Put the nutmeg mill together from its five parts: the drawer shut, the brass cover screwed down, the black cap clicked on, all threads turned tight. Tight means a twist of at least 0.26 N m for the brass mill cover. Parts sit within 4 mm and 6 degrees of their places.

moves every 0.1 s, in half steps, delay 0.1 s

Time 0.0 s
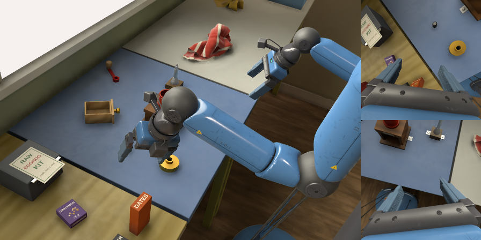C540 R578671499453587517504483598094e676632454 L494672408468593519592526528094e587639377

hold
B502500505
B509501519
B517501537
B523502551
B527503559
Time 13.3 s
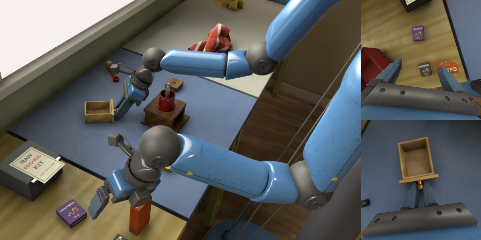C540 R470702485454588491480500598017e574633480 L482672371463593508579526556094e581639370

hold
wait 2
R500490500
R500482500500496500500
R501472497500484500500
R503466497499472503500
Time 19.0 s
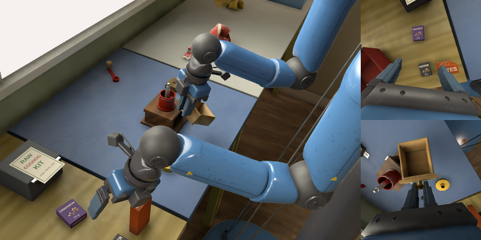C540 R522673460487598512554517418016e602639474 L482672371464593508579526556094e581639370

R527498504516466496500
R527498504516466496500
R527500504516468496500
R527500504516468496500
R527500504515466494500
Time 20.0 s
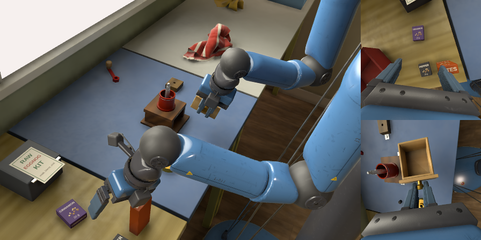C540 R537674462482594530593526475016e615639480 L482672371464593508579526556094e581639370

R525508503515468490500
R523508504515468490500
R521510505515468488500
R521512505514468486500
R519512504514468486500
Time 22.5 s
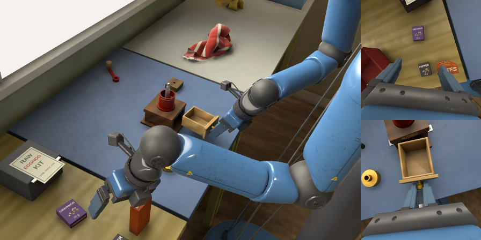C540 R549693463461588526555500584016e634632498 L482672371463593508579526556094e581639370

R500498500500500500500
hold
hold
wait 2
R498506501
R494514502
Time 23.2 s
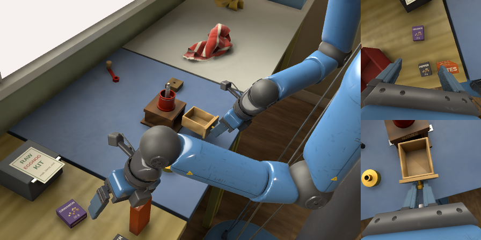C540 R549693463461588525555500584016e634632498 L482672371463593508579526556094e581639370

R489526504503498501500
R484536508
R478526511
R476512511
R482504509
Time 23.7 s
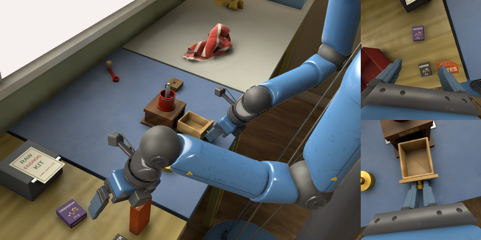C540 R546699464460588526554499584016e633633494 L482672371464593508579526556094e581639370

R488500502
R490498502
R490498502500498500500
R491500505500496500500
R490498513501492502500
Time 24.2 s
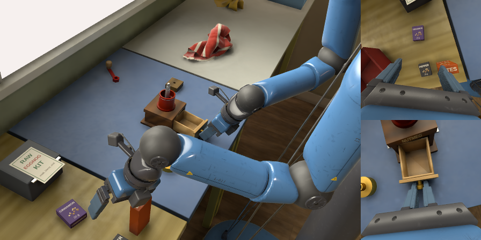C540 R541700466460588526554500584016e632634491 L482672371463593508579526556094e581639370

R485498521501486502500
R478498528500484500500
R468500529500488500500
R457500527500494500500
R454498524
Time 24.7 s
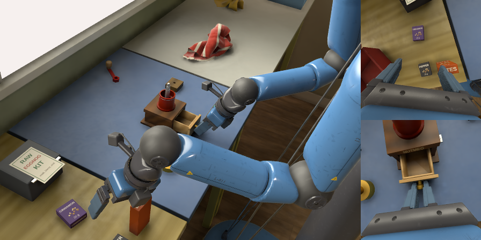C540 R536700472457588521544500590016e635634486 L482672371463593508579526556094e581639370

R457500523
R466500517
R477500513
R486500508
R491500504
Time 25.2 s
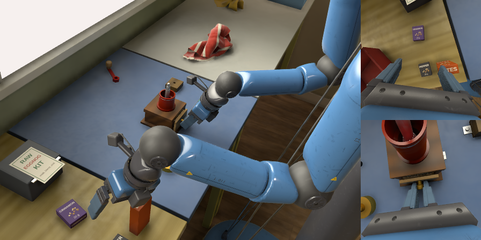C540 R526700477457588521543500590016e628637480 L482672371464593508579526556094e581639370

R494500502
hold
L498500501
hold
R494500502501500502513
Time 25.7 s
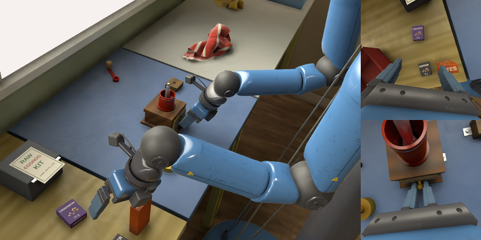C540 R525700478458588520543500590016e627637479 L483672371463593508579526556094e581639370

hold
hold
hold
hold
R498502501
R498500501500500500500
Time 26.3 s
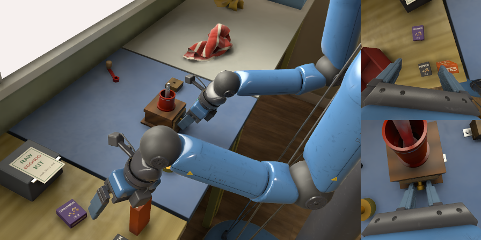C540 R524700478457588521543500590029e627637479 L483672371463593508579526556094e581639370

hold
hold
R500494500500500500515 L503500507499502498486
R502486499 L506500517
R507470497501502502500 L516502537498506494500
R515454499501506504500 L529504558498510490500
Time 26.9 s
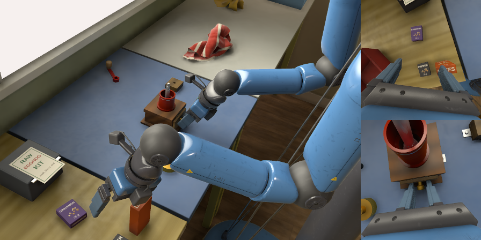C540 R525699478458588521544500590038e627637479 L483672372464593508580526555090e581639370

R528444517505514507500 L540508577498514488500
R540438538507522512500 L545512590497516486500
R552446557509526513500 L547516595496516484500
R558456572509528513500 L548520597494516485500
R558460578509530513500 L547524595494516485500
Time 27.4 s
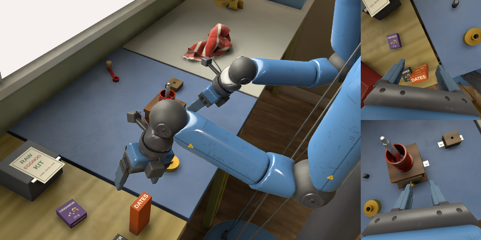C540 R532686483455584529555500584044e638633482 L492674391475596509588519544080e582639371

R558462578511530513500 L547528593494516485500
R555466575513526512500 L544532592494516485500
R553472570513524510500 L543538589494514485500
R542484554509520507500 L541542583495514487500
R530494538508514503500 L538544577495514487500
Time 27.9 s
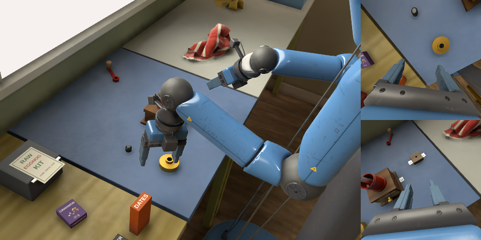C540 R549675506456574551576501565044e655625476 L507684420491600504596507529080e578639375

R514502520505508502500 L530538561496510489500
R505506509503504501500 L520530541497508493500
L509518524
L504508511499502498500
hold
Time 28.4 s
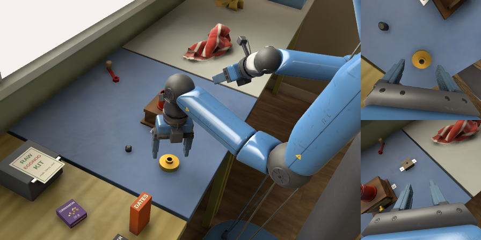C540 R553675511458571557581500559044e657624472 L514693434500600500598500520080e574638381

hold
R500500500
L500500500
hold
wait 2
L500504500
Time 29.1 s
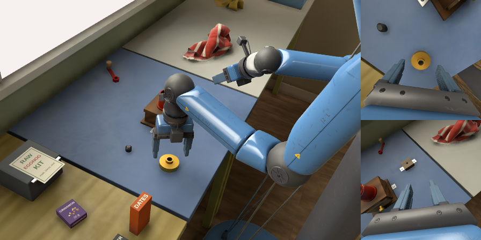C540 R553675511458571557581500559044e657624472 L514693435500600500598500519080e573638381

L500512500
L500528500
L500540500
L500540500
L500534500500500500460
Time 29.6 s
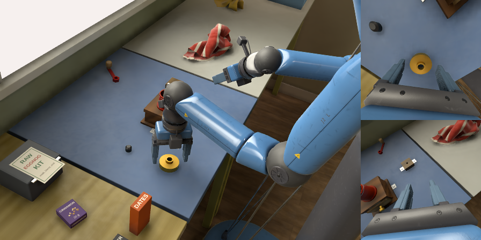C540 R553675511458571557581500559044e657624472 L514700435500600500598500519080e573638381

L500522500500500500460
L500510500500500500460
hold
L502500499500500500460
L500498500500500500490
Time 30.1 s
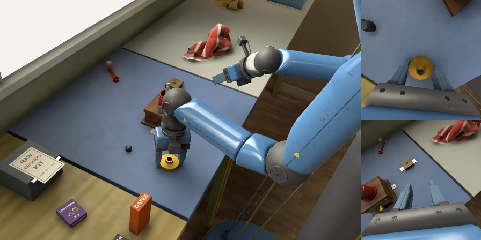C540 R553675511458571557581500559044e657624472 L514704435500600500598500519058e573638382

L500498500500500500490
L500498500500500500490
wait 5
L500492500
L500484500
L500466504
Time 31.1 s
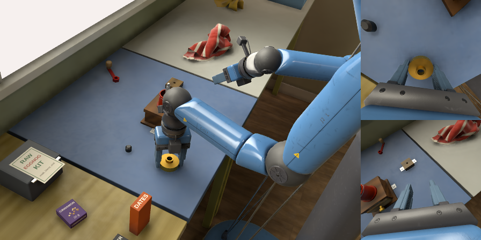C540 R553675511458571557581500559044e657624472 L514704435500600500598500519058e573638382

L499446513
L497436536
L495432560
L494430573
L493430576
